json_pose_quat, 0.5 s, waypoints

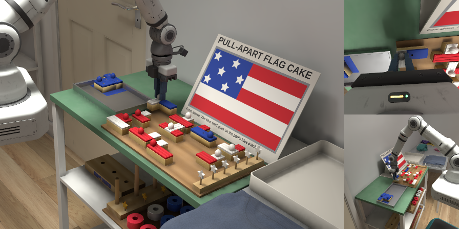R 597 101 62, 0 0 -100, 22 -97 0, 17. Base. Camera -118 -1354 803, 42 79 -45, 89 -44 5
{"arm": {"position": [0.597, 0.101, 0.062], "rotation": [0.000, 0.994, 0.112, -0.002], "gripper": 0.017}, "base": [0.000, 0.000, 0.000]}

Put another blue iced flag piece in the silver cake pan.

{"arm": {"position": [0.564, 0.152, 0.122], "rotation": [-0.001, 0.966, 0.257, -0.001], "gripper": 0.000}}
